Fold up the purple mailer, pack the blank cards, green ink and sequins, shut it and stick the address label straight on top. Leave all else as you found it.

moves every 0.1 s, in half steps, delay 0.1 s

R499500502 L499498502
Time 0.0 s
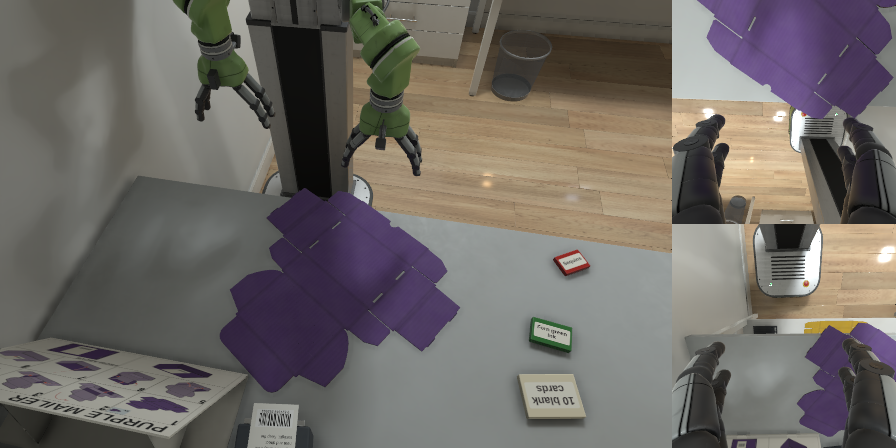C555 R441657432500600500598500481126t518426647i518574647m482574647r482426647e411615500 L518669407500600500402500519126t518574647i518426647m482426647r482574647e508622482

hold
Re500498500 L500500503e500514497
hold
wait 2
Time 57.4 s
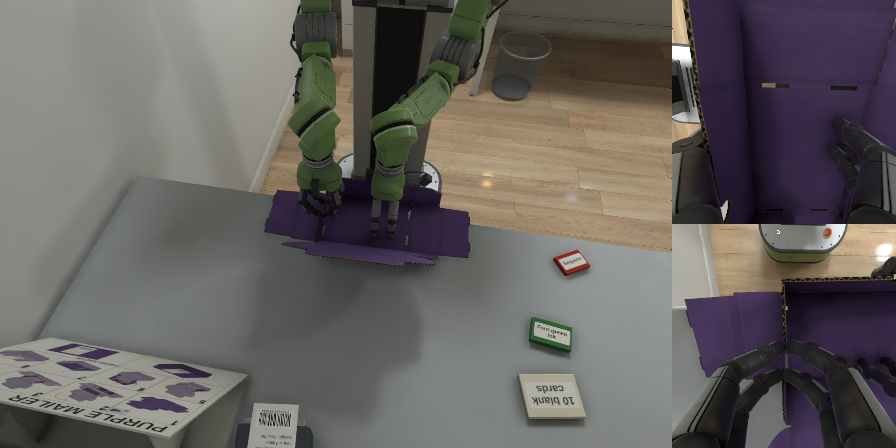C555 R486698400500600500599500484000t519495646i518509646m482506646r482492646e484641476 L522708402499600498484498401106t518561647i518439647m482439647r482561646e563652469

R500524503 Lm500500499
R501534506 Lm500500499
R501544506 Lt499500500m500499500r500490502
R499548504
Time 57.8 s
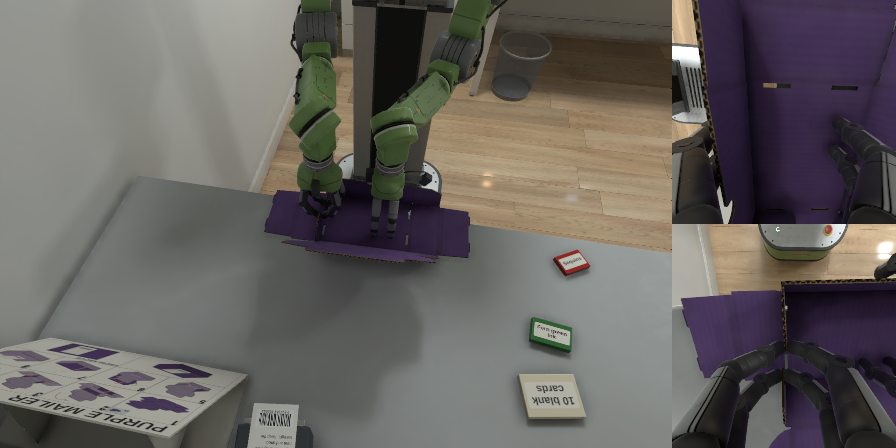C555 R486700400500600499599500483000t518495646i518509646m482505646r482492646e484642477 L522708403499600498484497401106t519561647i518439646m482440646r482562647e563652469

R499544504
R499546504 Lr500489501
R498544503
R499534502
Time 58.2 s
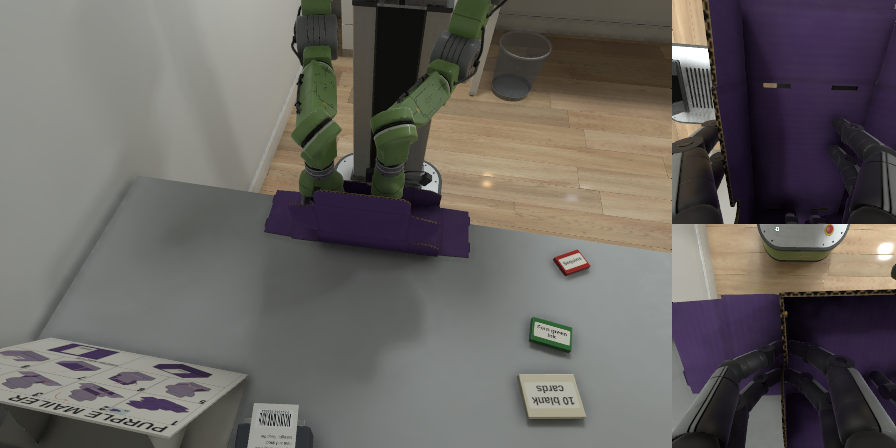C555 R486706401500600500599499483000t518496646i518509645m482505646r482492646e485643477 L522708403499600498484497401105t518561647i518439646m482439647r482562647e562652469

hold
Lr500488502
L502512504
L502504504t501502500i500498500m500498500r500489502
L502466507
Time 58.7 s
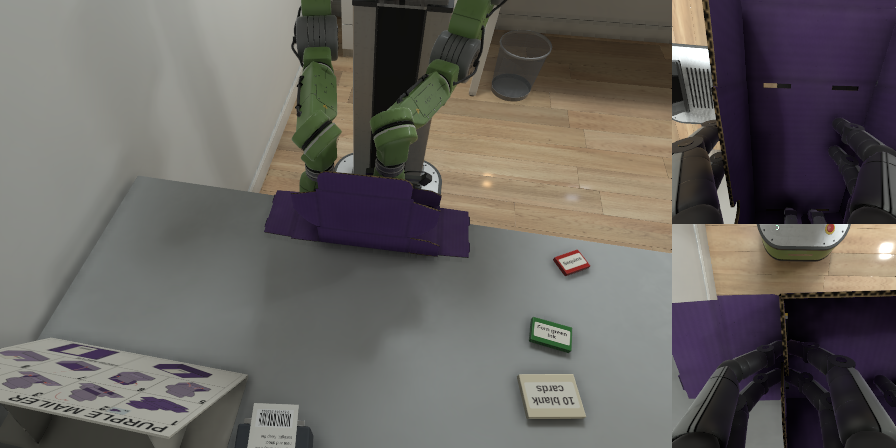C555 R486708401500600500599500483000t519496645i518509645m482506646r482492646e485644477 L522708403499600498484498401106t518561646i518439646m482439647r482562646e562652469

L504424508t500502500i500497500m500498500r500492502
L512406501504494498500t500503500i500497500m500497500r500507500
L522416497501488498500t500501500i500499500m500499500r500510499
L539450487501478498500t500505500i500495500m500495500r500514498
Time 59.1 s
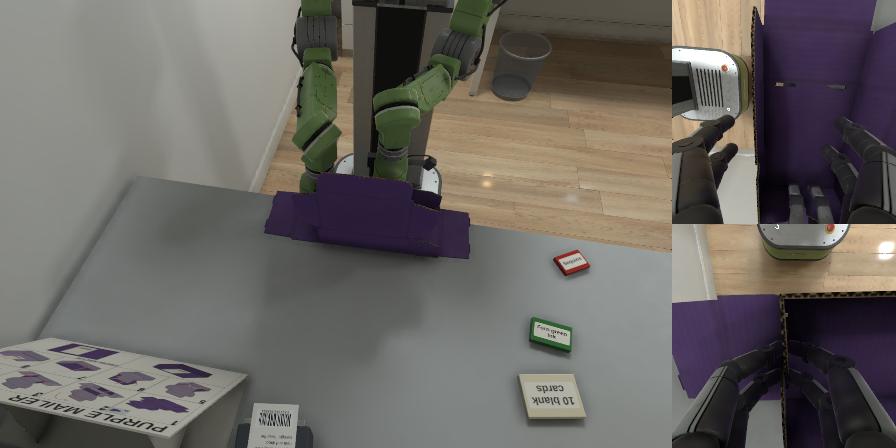C555 R486708400500600499599499483000t519496645i518509645m482506646r482492646e485644477 L523695404500600500486499401112t519564646i518436647m482436647r482555648e562650468

L551484478501468498500t500501500i500499500m500499500r500506499
L556502474501462498500t500505500i500494500m500494500r500508499
L556506474501462498500t499500500i500499500m500499500r500502499
L556506474500464497500t500505500i500494500m500495500r500507500e516504492
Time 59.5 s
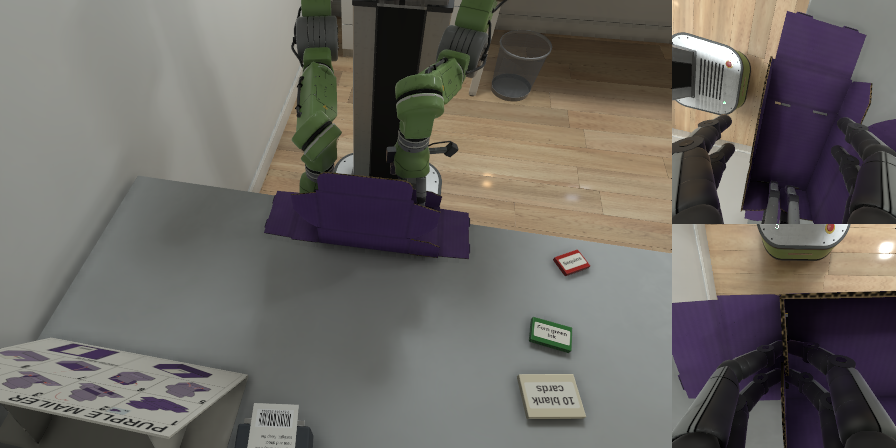C555 R486708400500600499599499483000t519496645i518509645m482506646r482492646e485644477 L535689400500600500512499401122t519569646i518431647m482431647r482568647e566647466

Re499500502 L556504474500464497500t500501500i500499500m500499500r500502500e516506492
L554504473500464497500t500506499i500494499m500494499r500506499
L554504473498464499500t500502500i500499500m500499500r500501500
L555508476498464499500t500507498i500494498m500494498r500506498
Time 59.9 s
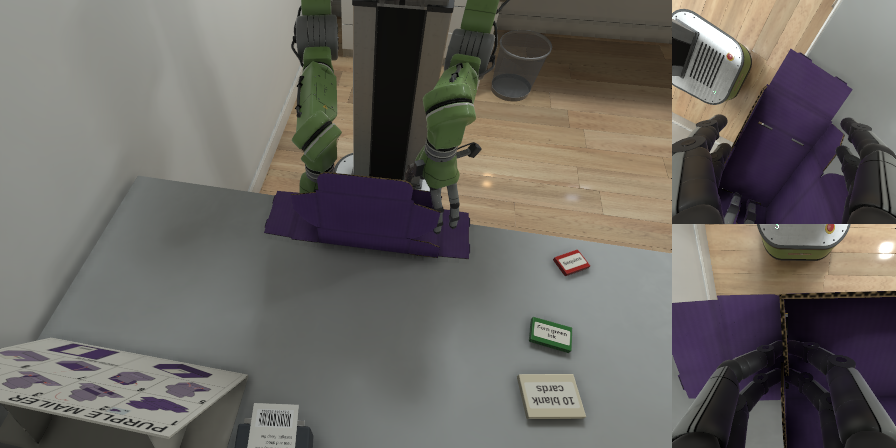C555 R486708400500600499599499483000t519496645i518509645m482506646r482492646e485643477 L546689395502600500536499407126t518572646i518428646m482428646r482572647e569648465

L556506474498464499500t500501500i500499500m500500501r500501500
L556506474500464497500t500505497i500494497m500494497r500505497
L555506476500462497500t500501499i500499499m500499499r500501499
L553504475497462498500t500506496i500494496m500493496r500507496
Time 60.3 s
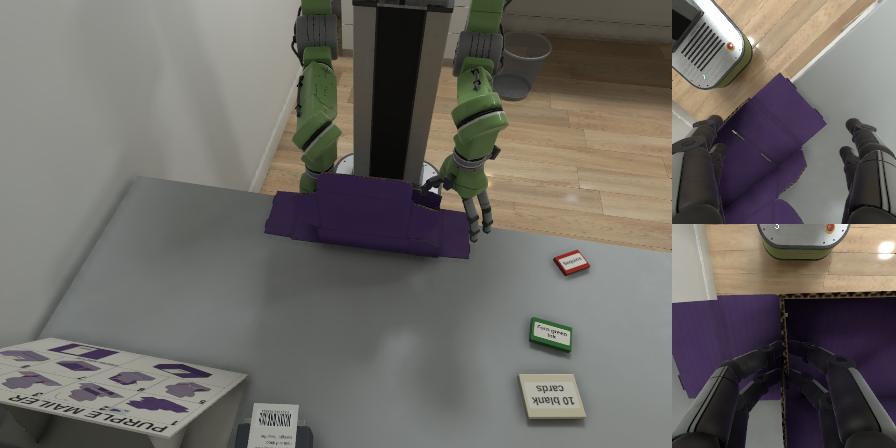C555 R486708400500600499599499483000t519496645i518509645m482506646r482492646e485643477 L559691390502600500560498420126t518577645i518423645m482423646r482576645e573647462

L554504473497464498500t500500501i500500501m500499500r500501500
L553506472498464499500t500504498i500495497m500495497r500505497
L550508469498464499500t500501500i500499500m500500499r500501500
L544512463496464499500t500506496i500494496m500494496r500506496
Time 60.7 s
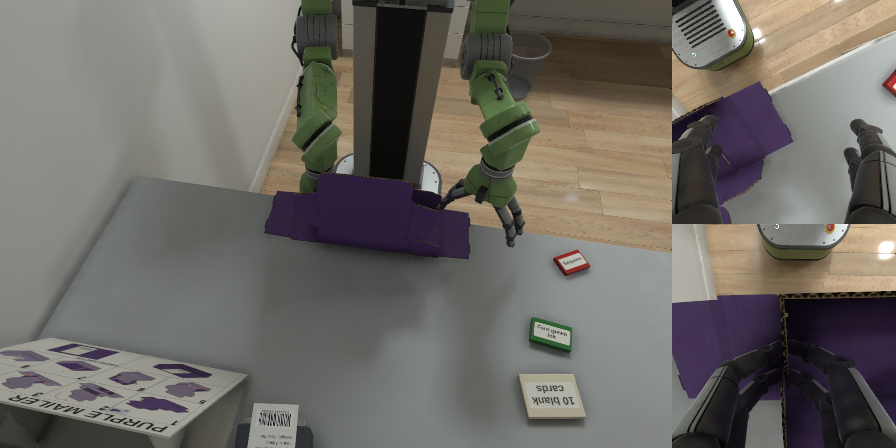C555 R486708400500600499599499483000t519496645i518509645m482506646r482492646e485643477 L571692384503600499580497441126t518581643i518420643m482419643r482580643e576646459

L534518453491464499500t500500499i500499499m500499499r500501499
L516526435488466499500t500505496i500495496m500494496r500505496
L499536420483468500500t500509493i500490493m500490493r500510493
L486542411479470502500t500515488i500484489m500484489r500516489
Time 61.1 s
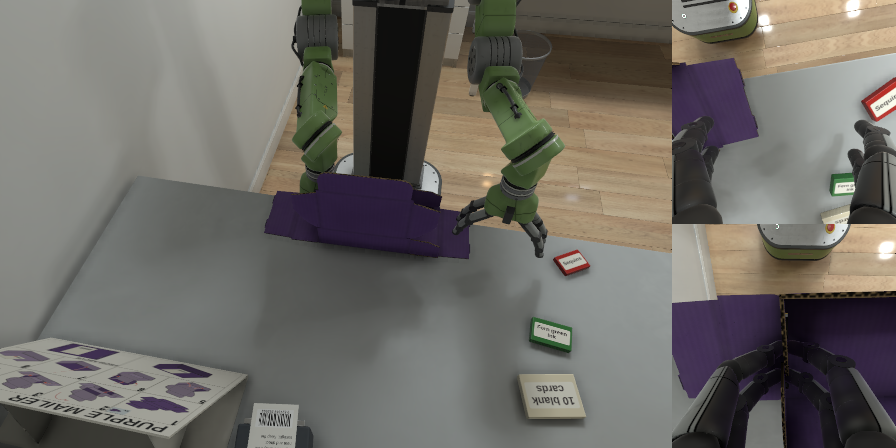C555 R486708400500600499599500483000t519496645i518509645m482506646r482492646e485643477 L579696373504600496593495465126t518584640i518416641m482416640r482584640e579644452

L481540414479474502500t500513489i500485490m500485490r500515490
L486524445486484499500
hold
hold
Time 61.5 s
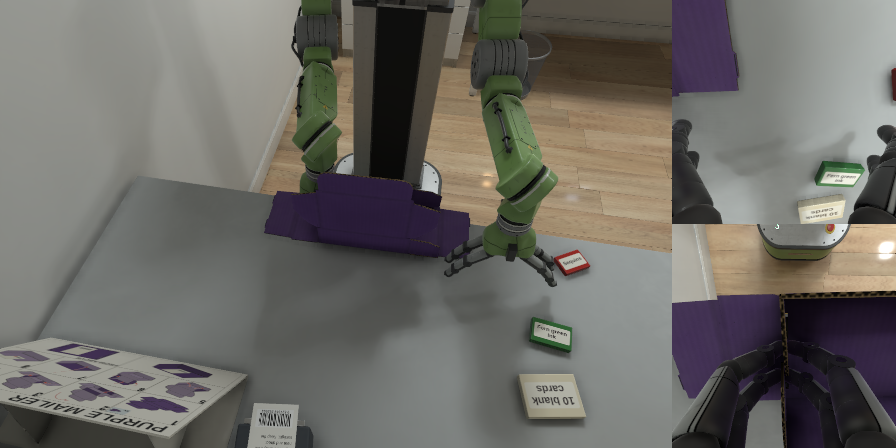C555 R486708400500600499599500483000t519496645i518509645m482506646r482492646e485643477 L577704357505599485598492484126t518600628i518400630m482399630r482601630e577639443

hold
hold
hold
L497502498
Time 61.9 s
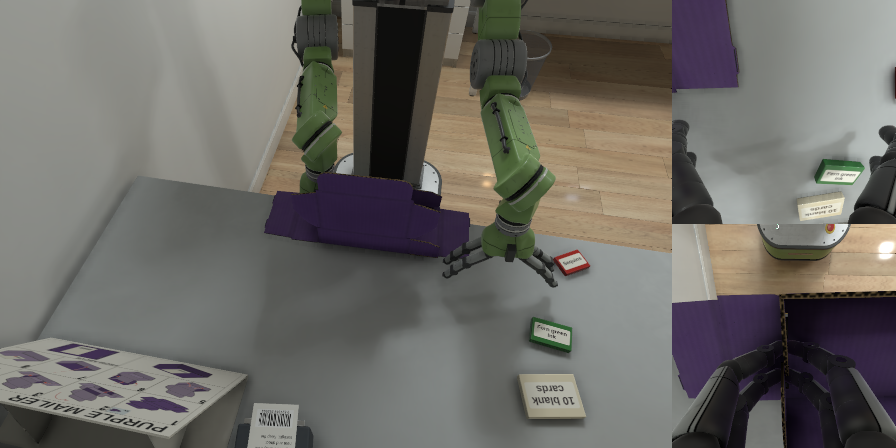C555 R486708400500600499599500483000t519496645i518509645m482506646r482492646e485643477 L576703357506598484598492484126t518600627i518399629m482398629r482602629e577640443

hold
L498502499
hold
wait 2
L471506506
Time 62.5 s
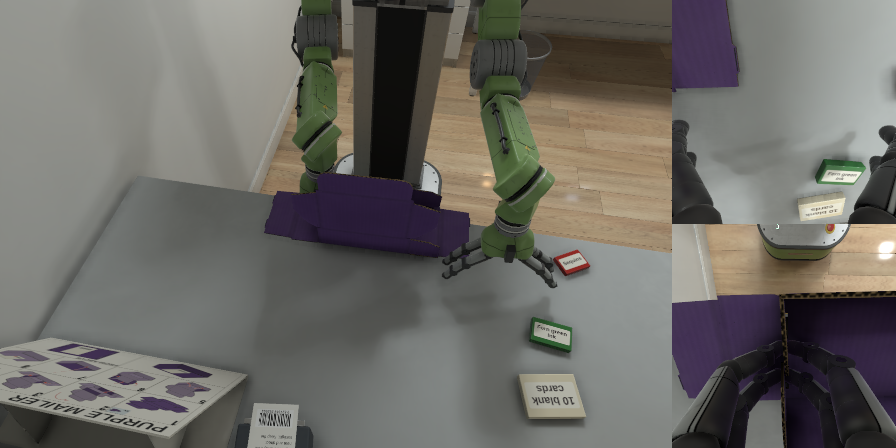C555 R486708400500600499599500483000t519496645i518509645m482506646r482492646e485643477 L576704356505598484598492484126t518600627i518399629m482398629r482602629e577640443

L448512517
L463506537504500498500
L489500556510500497500
L494500562515500496500
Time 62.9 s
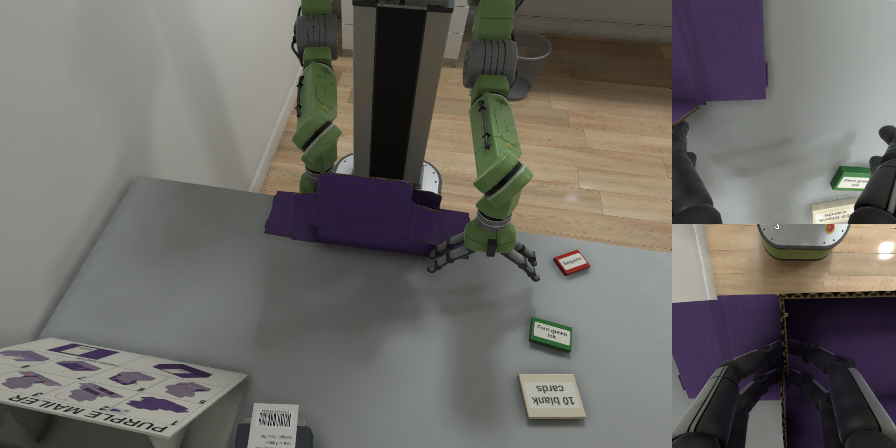C555 R486708400500600499599499483000t519496645i518509645m482506646r482492646e485643477 L569705362507599485598491484126t518600627i518399629m482398629r482602629e574642447

L490502562520500497500
L479502559517500497500i500498499
L467504555511500498500
L462504549
